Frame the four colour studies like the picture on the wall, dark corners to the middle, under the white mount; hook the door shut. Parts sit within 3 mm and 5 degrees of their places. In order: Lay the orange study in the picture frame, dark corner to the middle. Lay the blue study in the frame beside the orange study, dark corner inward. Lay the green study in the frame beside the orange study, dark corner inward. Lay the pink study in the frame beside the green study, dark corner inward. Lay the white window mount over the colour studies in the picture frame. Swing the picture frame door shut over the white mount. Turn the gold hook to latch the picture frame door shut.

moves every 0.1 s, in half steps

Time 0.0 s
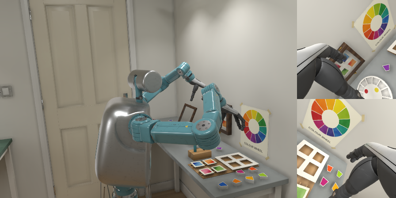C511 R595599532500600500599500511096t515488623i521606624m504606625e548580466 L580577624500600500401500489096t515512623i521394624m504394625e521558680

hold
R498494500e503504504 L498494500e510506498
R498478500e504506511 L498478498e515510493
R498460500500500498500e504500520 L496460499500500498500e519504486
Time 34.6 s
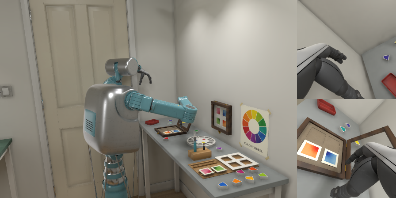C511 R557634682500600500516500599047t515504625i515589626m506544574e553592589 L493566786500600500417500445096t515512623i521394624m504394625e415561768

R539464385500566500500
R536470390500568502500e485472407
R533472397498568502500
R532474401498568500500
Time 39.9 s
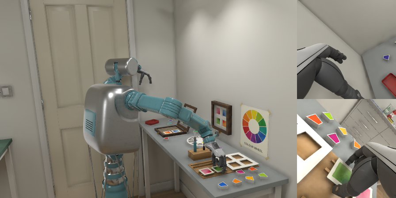C511 R583654539501600500533500406037t515511625i515582626m506544571e522568529 L493566786500600500417500445096t515512623i521394624m504394625e415561768

hold
Rm500500498
R500492502
R501476504
R503458522500490500500
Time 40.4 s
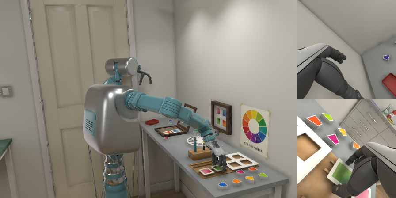C511 R583652539501600500533499406037t515511625i515582626m506544568e521567528 L493566786500600500417500445096t515512623i521394624m504394625e415561768

R504444550500474502500
R508434576500462502500
R508432598500454500500
R507434611500450500500
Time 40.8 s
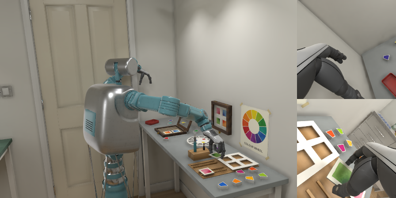C511 R584639554500600500556500417037t515511625i515582626m506544568e520565528 L493566786500600500417500445096t515512623i521394624m504394625e415561768

R502438618502446500500
R497446621502442500500
R491456624500438500500
R487468623500434502500
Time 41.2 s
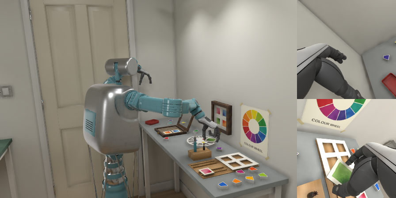C511 R583627580501600500585499447037t515511625i515582626m506544568e525568530 L493566786500600500417500445096t515512623i521394624m504394625e415561768

R482480620500434502500
R475490616502434500500
R472496610502434500500
R467500607500434500500
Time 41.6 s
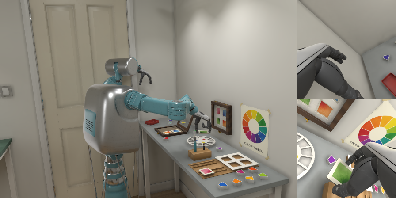C511 R578624604500600500600500494037t515511625i515582626m506544568e531573535 L493566786500600500417500445096t515512623i521394624m504394625e415561768

R465506605500434502500
R463508604502434502500e531518532
R460510602502434500500
R456510603502434500500
